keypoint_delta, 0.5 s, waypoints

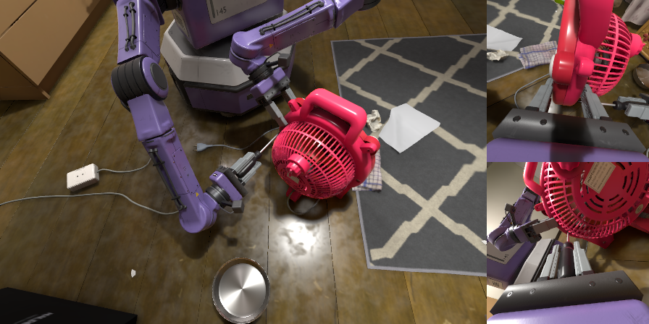R -32 570 335, 68 -1 73, 47 77 -43, 25. L 78 518 448, 53 67 -52, -70 -1 -72, 54. Camera 720, -9 86 50, 99 10 0

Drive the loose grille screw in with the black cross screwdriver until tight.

R497497503507544495493461508 L500500500528500528472500471
